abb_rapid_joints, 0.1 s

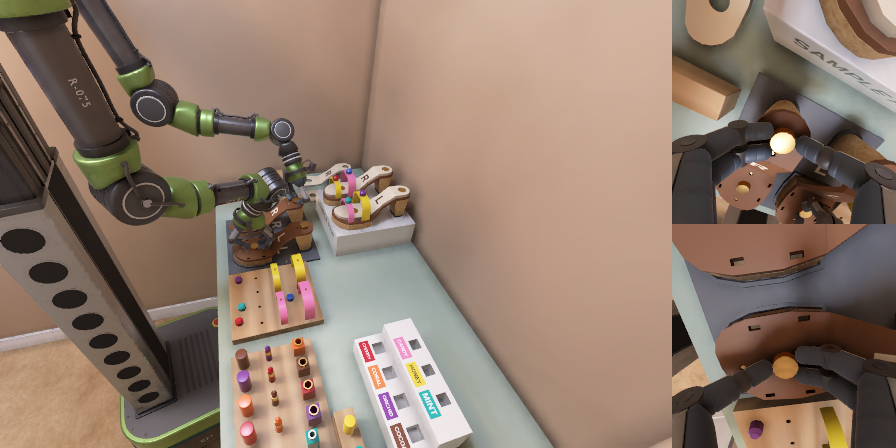R joints -23 -3 75 23 -104 36, 325 -72 839, 1 1 -100, 97 -24 1, 21, tips 0 -19 129, 12 19 130, -12 18 131. L joints -17 10 71 38 -64 107, 506 26 895, 0 1 -100, 20 -98 -1, 21, tips 0 19 129, 12 -18 131, -12 -18 131. Torso joints 835. Base. Camera 188 -795 1539, 39 66 -64, 88 -47 5
T_ROB_R: MoveAbsJ [-22.9,-2.7,75.3,23.4,-104.3,36.1], vmax, fine, tool0;
T_ROB_R: g_MoveTo 20.8;
T_ROB_R: Set_thumb [0.0,-19.3,129.3];
T_ROB_R: Set_index [11.5,18.9,130.2];
T_ROB_R: Set_middle [-11.5,18.4,130.6];
T_ROB_L: MoveAbsJ [-17.4,9.7,70.6,38.0,-64.4,106.7], vmax, fine, tool0;
T_ROB_L: g_MoveTo 20.7;
T_ROB_L: Set_thumb [0.0,19.4,129.1];
T_ROB_L: Set_index [11.5,-18.4,130.6];
T_ROB_L: Set_middle [-11.5,-18.4,130.6];
Set_torso [834.6];
Set_base [0.0,0.0,0.0];

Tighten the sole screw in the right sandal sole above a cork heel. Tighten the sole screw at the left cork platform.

T_ROB_R: MoveAbsJ [-28.6,0.4,71.6,7.2,-111.2,10.3], vmax, fine, tool0;
T_ROB_R: g_MoveTo 14.5;
T_ROB_R: Set_thumb [0.0,-17.7,129.2];
T_ROB_R: Set_index [11.5,14.8,130.2];
T_ROB_R: Set_middle [-11.5,13.3,130.6];
T_ROB_L: MoveAbsJ [-21.2,5.2,75.7,21.6,-45.9,144.8], vmax, fine, tool0;
T_ROB_L: g_MoveTo 14.7;
T_ROB_L: Set_thumb [0.0,18.2,129.7];
T_ROB_L: Set_index [11.5,-13.3,130.6];
T_ROB_L: Set_middle [-11.5,-13.4,130.6];
